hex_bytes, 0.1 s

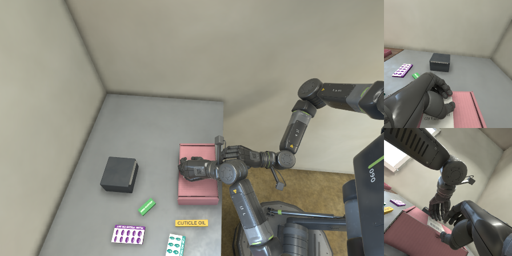R 120 775 363, -82 57 1, -57 -82 1, 25, tips 15 27 124, 21 67 125, 4 67 125, -13 68 122, -27 70 109. L -10 776 389, -18 75 64, 97 1 26, 15, tips 15 -32 124, 21 -61 125, 4 -61 125, -12 -63 122, -29 -63 109. Base. Camera 880, 0 82 57, 100 0 0

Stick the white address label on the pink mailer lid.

7B67EC79D7FD7AB8407038007B380080083F8008008437F97F985F80080083780181C82A7CE800800800D8D8008008008008008008008008008038177F5800800800800800800
